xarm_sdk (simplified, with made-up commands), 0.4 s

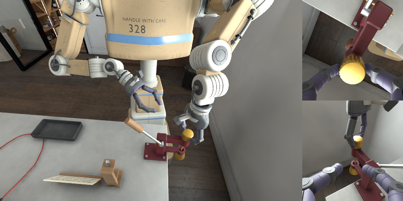R 354 -6 221, 58 70 -43, 77 -64 0, 32, tips 0 -25 146, 0 24 147. L 466 107 173, 0 0 -100, -94 -35 0, 35, tips 0 26 146, 0 -26 147. Base. Camera 724 -80 619, -71 11 -70, 11 99 4
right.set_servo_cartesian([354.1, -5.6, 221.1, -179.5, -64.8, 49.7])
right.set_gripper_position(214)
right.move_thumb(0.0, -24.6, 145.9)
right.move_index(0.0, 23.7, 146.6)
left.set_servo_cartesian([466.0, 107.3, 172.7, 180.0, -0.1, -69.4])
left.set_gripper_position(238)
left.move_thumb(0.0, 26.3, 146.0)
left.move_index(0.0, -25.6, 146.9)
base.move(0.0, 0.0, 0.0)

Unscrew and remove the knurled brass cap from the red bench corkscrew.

right.set_servo_cartesian([354.0, -5.7, 221.2, -179.5, -64.8, 49.7])
right.set_gripper_position(215)
right.move_thumb(0.0, -24.8, 145.9)
right.move_index(0.0, 23.8, 146.9)
left.set_servo_cartesian([465.9, 106.9, 172.5, 179.9, 0.1, -58.2])
left.set_gripper_position(108)
left.move_thumb(0.0, -6.0, 130.5)
left.move_index(0.0, 19.8, 120.8)
base.move(0.2, 0.1, 0.0)
